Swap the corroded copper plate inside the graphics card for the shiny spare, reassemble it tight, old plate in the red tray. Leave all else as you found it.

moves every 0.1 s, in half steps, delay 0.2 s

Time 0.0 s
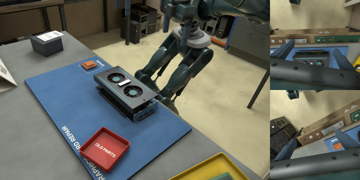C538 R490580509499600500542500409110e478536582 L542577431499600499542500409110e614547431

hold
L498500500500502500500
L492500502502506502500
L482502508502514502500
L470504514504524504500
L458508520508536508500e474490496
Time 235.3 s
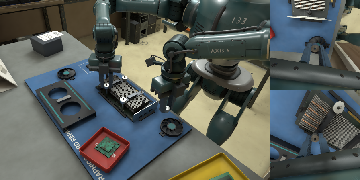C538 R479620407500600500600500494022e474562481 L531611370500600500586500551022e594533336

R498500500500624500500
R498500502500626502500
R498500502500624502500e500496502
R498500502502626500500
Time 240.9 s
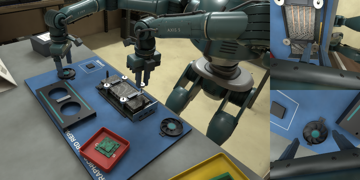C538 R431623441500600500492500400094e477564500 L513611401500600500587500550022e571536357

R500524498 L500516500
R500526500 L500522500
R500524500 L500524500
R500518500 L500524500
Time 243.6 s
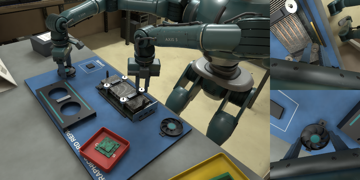C538 R432625440500600500501500400076e477565499 L513618401500600500599500489021e569542356

R584456469500426500500 L500506500500618500500
R594458467500424498500 L500506500500620498500e500520492
R588464471500426498500 L500506500502618498500
R576470473500426498500 L500506500500620498500e498518496
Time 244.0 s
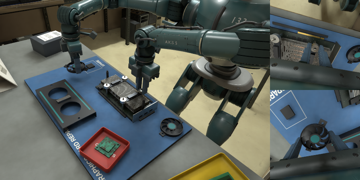C538 R447616434499600500549500413076e478563502 L513618401499600500557500418021e569546353

R554478479500436498500 L500506500500620500500
R532486488500450500500 L500506502500618500500e500514496
R514494496500472500500 L500506502500618498500
L500506502500620498500
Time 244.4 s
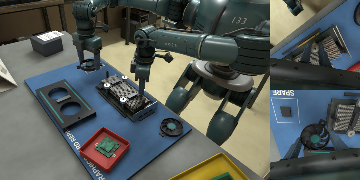C538 R461610429500600500585500447076e477561502 L513618401499600500477500403021e569550352

R500500500 L500506502502620498500e500516496
L500506502502618498500
L500506502502618498500
L500506502502618498500e500512498
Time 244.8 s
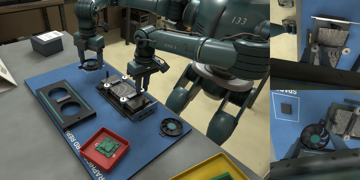C538 R462610429500600500589500454076e477561502 L513618401500600500411500454021e569552352

Re500494498 L500506502502618498500
L500506502502620500500
L500506502502620500500
L500506502502620498500e498514500
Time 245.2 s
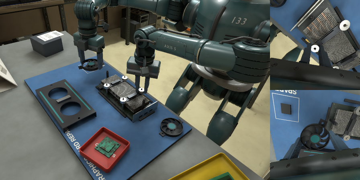C538 R462610429500600500589500454076e477560502 L513618401500600500407500536021e569554351

L500506502500620498500
L500506502500618500500e500506500
L500506502502618500500
L500506502502612498500
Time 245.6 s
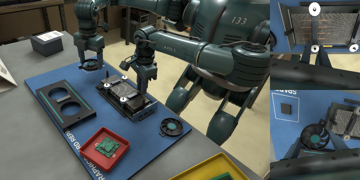C538 R462610429500600500589500454076e477560502 L513618401500600500466500594021e569557351

L500506502500572500500
L500506502500530500510
L500506502502506500505
L500502500500492500508
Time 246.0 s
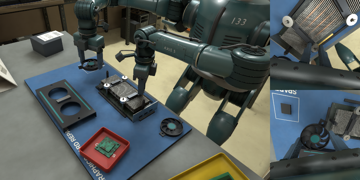C538 R462610429500600500589500454076e477561502 L513618401500600500528500596022e569558351

L500496498500450500500e500490500
L500490500500404500500
L500488500500382500500e500482502
L500492500500376500500e502482502
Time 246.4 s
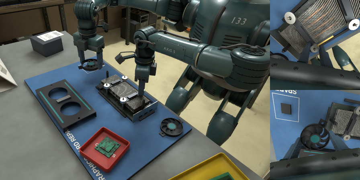C538 R462610429500600500589500454076e477560502 L513618401500600500505500600026e569558351

L500494500498376500500
L500498500498376500500
L500500500500376500500e500488502
L500500500500376502500
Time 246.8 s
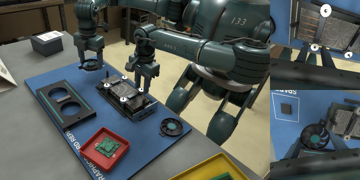C538 R462610429500600500589500454076e477561502 L513617402500600500434500575034e569555351

L500500500498376500500
L500500500500378500500e500490502
L500500500500376500500
L502500498500376500500e502484502
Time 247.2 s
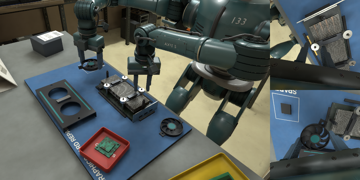C538 R462610429500600500589500454076e477560502 L513617402500600500401500483034e569553351

L500500500500376500500
L500500500500376500500
L500500500500378500500e500482506
L500500498498376500500
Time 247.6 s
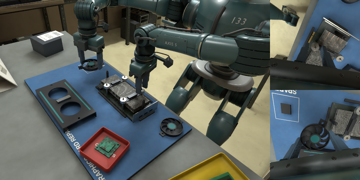C538 R462610429500600500589500454076e477560502 L513617401500600501442500418034e569550352

L500498500498376500500
L500502500500376500500e500482506
L500504500500376502500
L500506500500376500500
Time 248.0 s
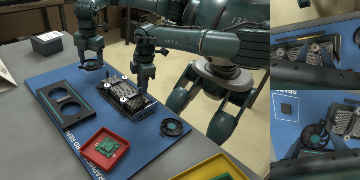C538 R462610429500600500589500454076e477560502 L513617401500600500538500407034e569547353

L500510500500378500500e500482510
L500510500500386500466e500478512
L500504500498428500500
L500500500500470500500
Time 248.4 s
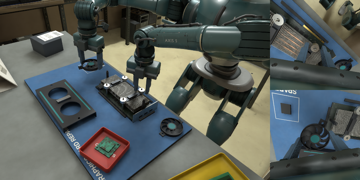C538 R462610429500600500589500454076e477560502 L513618401500600501593500462034e569543355

hold
hold
hold
L500500500500550500500
L500500500500600500500
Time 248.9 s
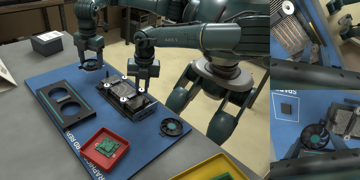C538 R462610429500600500589500454076e477560502 L513619401500600501600500494022e569541356

L500500500500622500500e500522490
L500500500500624500500
L500502500502624500500e500518492
L500502500502624500500
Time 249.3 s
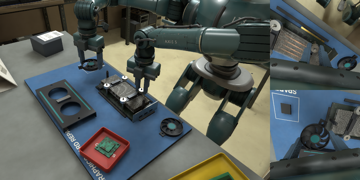C538 R462610429500600500589500454076e477560502 L513619401500600500581500441022e569544354

L500502500500624500500
L500502500500626500500e500518494
L500502502500626498500
L500502502500622498500e500510498
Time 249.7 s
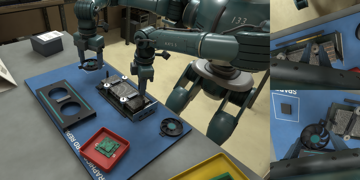C538 R462610429500600500589500454076e477560502 L513619401500600500505500400022e569549353

L500502502502622500500
L500502502502624500500
L500502502502624498500e500516496
L500502502500624498500
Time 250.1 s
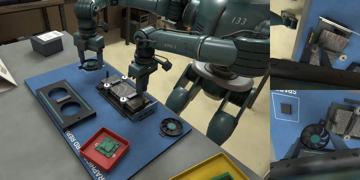C538 R462610429500600500589500454076e477560502 L513619401500600500433500426022e569551352

L500502502500624498500e498512500
L500502502502624498500
R500500500 L500502502502622498500e500510498
L500502502502624498500
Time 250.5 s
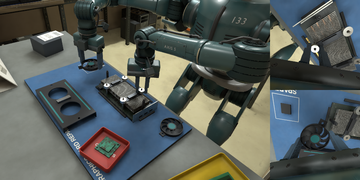C538 R462610429500600500589500454076e477560502 L513619401500600500400500507022e569554351

L500502502500624500500e500504500
L500502502500624500500
L500502502500624500500
L500502502500616500500e498510500
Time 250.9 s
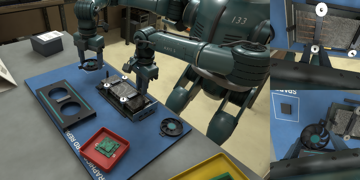C538 R462610429500600500589500454076e477560502 L513619401500600500443500582021e569556351

L500502502500574498500
L500502502500528498510
L500502502500504500505
L500500500500492500508
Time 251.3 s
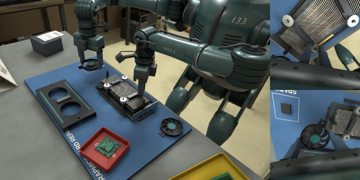C538 R462610429500600500589500454076e477560502 L513619401499600500524500597021e569558351

L500496496500450500500
L500492498500404500500e502486500
L500490500500380502500e502482500
L500490500500376502500e502484500
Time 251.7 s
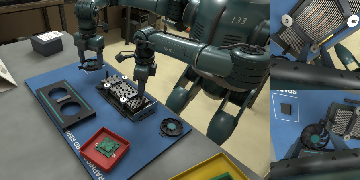C538 R462610429500600500589500454076e477560502 L513619401500600500515500599035e569558351

L500494500500376500500e500488502
L500498500500376500500
L500500502500378500500
L500500500500378500500e500484504
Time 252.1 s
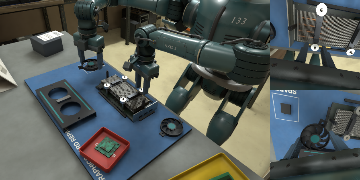C538 R462610429500600500589500454076e477560502 L513617401500600501433499575035e569555351

L500500500500374500500
L500500500498376500500
L500500500500378500500e500490502
L500500498500376500500
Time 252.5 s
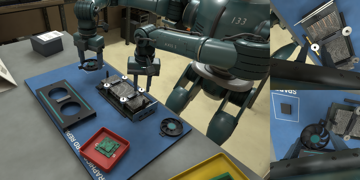C538 R462610429500600500589500454076e477560502 L513617401500600501400500494035e569552351

L500500498500376500500e502480504
L500500500500378500500
L500500500500376500500
L502500500500376500500e500482506
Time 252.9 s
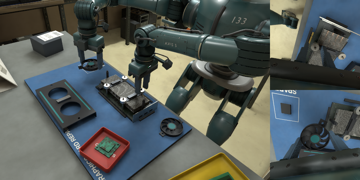C538 R462610429500600500589500454076e477560502 L513617401500600501442500419035e569550352

L500500500500376500500
L500500500498378500500
L500504500500376500500e500480510
L500508500500376500500
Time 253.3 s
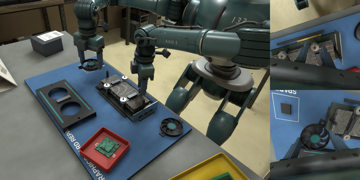C538 R462610429500600500589500454076e477560502 L513617401500600501527501404035e569546353

L500508500500376500500
L500508500500384500465e498484510
L500504500500424500500
hold
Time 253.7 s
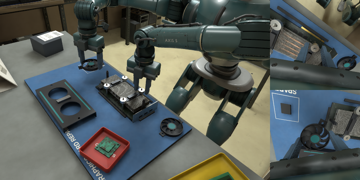C538 R462610429500600500589500454076e477560502 L513618402500600501592500461035e569542355

L500500500500496500500
L500500500500508500500
L500500500500550500500
L500500500500596500500e500516492
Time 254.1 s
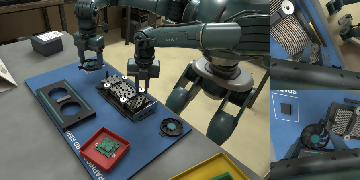C538 R462610429500600500589500454076e477560502 L513619401500600501600500494022e569541356

L500500500500618500500
L500502500500622500500
L500502500500624500500e500522490
L500502500500624500500
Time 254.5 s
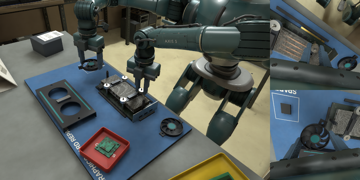C538 R462610429500600500589500454076e477560502 L513619401500600500581500441022e569544355

L500502500502624500500e500514494
L500502502502624498500
L500502502500624498500
L500502502500622500500e500514496
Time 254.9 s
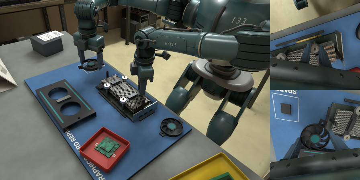C538 R462610429500600500589500454076e477560502 L513619401500600500504500400022e569548353

L500502502502624500500
L500502502502624498500
L500502502502624498500e500514496
L500502502502624498500
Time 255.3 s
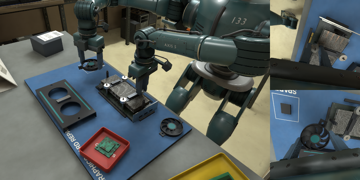C538 R462610429500600500589500454076e477560502 L513619401500600500425500434022e569551352

L500502502502624500500
L500502502502624498500e500512498
L500502502500624498500
L500502502500624500500
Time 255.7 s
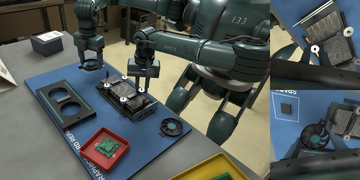C538 R462610429500600500589500454076e477560502 L513619401500600500400500507022e569554351

L500502502500626500500e500512498
L500502502500624498500
L500502502500624498500e500506500
L500502502502616498500
